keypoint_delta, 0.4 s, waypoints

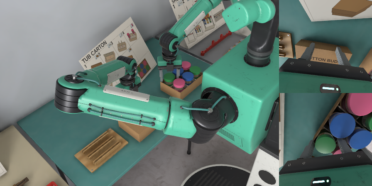R 86 954 1115, 0 100 -2, 100 0 1, 68. L -104 951 961, 1 100 0, 70 0 71, 64. Base. Camera 1028, -4 68 73, 100 7 0

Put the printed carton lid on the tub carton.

R498471491505500498496500503 L500500500 B500500500
